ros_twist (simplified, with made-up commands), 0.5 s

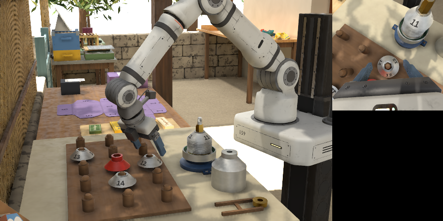R 541 -55 63, -47 -16 -87, -33 94 1, 89. Camera 1128 961 511, -52 -81 -27, -84 54 -1

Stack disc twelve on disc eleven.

twist: {linear: {x: 0.001, y: -0.001, z: -0.023}, angular: {x: 0.00, y: -0.01, z: 0.00}}
gripper: {position: 0.089}
